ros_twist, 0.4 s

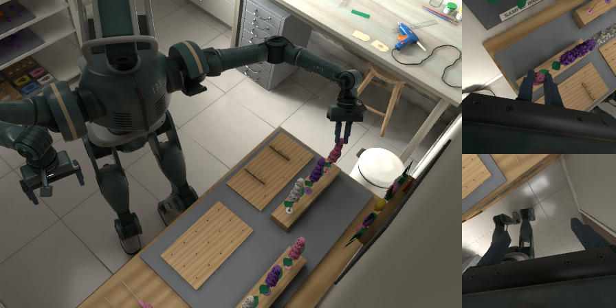R 312 -315 385, 0 0 -100, 0 -100 0, 110. L 484 570 261, 48 -25 -84, -47 -88 -1, 19. Base. Camera 980 -279 1369, -46 35 -82, 51 85 8

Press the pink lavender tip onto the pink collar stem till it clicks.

right_twist: {linear: {x: 0.000, y: 0.000, z: 0.000}, angular: {x: 0.00, y: 0.00, z: 0.00}}
right_gripper: {position: 0.110}
left_twist: {linear: {x: -0.002, y: 0.008, z: -0.001}, angular: {x: 0.00, y: 0.00, z: 0.00}}
left_gripper: {position: 0.018}
cmd_vel: {linear: {x: 0.000, y: 0.000}, angular: {z: 0.000}}
